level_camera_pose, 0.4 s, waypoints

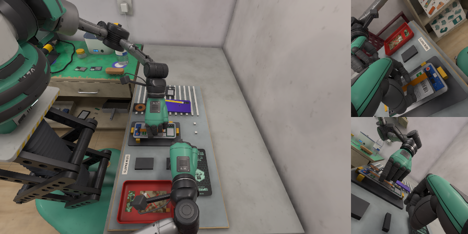R 29 468 264, -2 77 63, -1 -63 77, 0, tips 21 44 80, 17 48 124, 6 44 74, -10 40 66, -22 39 60. L -53 496 354, 1 100 1, -3 -1 100, 1, tips 18 -35 107, 19 -56 108, 6 -45 65, -10 -42 58, -22 -41 52. Base. Camera 538, 5 75 66, 100 -6 0
R507617316498577563499437577000t500500500i500500500m500500500r500500500l500500500 L487624339501600501497499600001t500500500i500500500m500500500r500500500l500500500 B500500500

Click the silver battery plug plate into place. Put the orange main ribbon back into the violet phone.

Rt501500500i500499500 L487625338502600505497495600000t501496498i501504498
